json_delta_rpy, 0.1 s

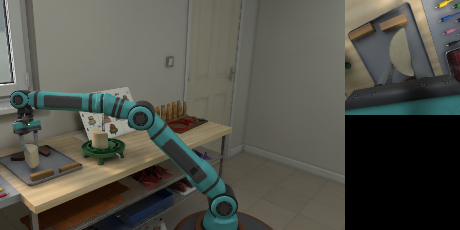R 665 704 107, -23 1 -97, 7 100 0, 46. Base. Camera -733 1117 671, 70 -66 -28, -68 -74 4

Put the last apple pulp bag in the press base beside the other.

{"arm": {"position": {"x": -10.9, "y": -19.0, "z": 14.6}, "rotation": {"roll": 0.2, "pitch": 0.0, "yaw": 0.3}, "grip": 0.33}}
